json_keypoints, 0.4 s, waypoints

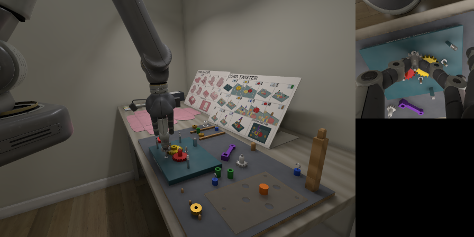R 398 -180 97, 0 0 -100, 79 62 0, 11, tips 0 -18 176, 30 99 175, 0 16 178, -30 95 176. Base. Camera -63 -547 374, 79 52 -32, 53 -85 -8
{"arm": {"points": [398.0, -180.1, 217.1, 386.0, -189.6, 97.0, 410.4, -170.4, 97.1], "thumb": [0.0, -18.2, 175.6], "index": [30.3, 99.4, 174.9], "middle": [0.0, 16.2, 177.6], "ring": [-30.3, 95.0, 175.6]}, "base": [0.0, 0.0, 0.000]}

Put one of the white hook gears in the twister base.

{"arm": {"points": [395.7, -179.9, 215.1, 389.0, -185.4, 95.0, 405.1, -173.5, 95.2], "thumb": [0.0, -12.8, 173.8], "index": [30.3, 99.2, 175.0], "middle": [0.0, 8.6, 175.3], "ring": [-30.3, 94.6, 175.7]}, "base": [0.0, 0.0, -0.001]}
